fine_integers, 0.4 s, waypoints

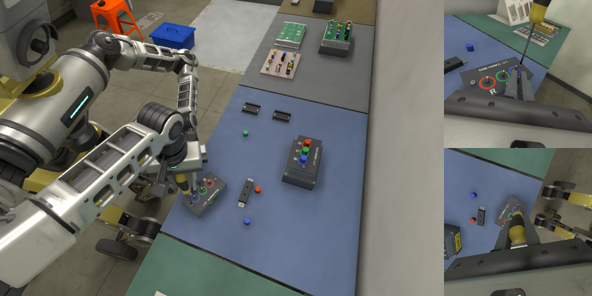R 387 -91 877, 0 0 -100, -94 -35 0, 24. L 375 -43 745, 33 -88 -33, -94 -35 0, 6. Base. Camera 561 -324 1382, -17 56 -81, 97 23 -4
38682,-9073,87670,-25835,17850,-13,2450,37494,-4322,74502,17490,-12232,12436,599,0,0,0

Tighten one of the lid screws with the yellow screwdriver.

38778,-9093,88088,-26754,16455,21,0,37539,-4268,74115,17603,-12274,12341,799,-4,-1,0
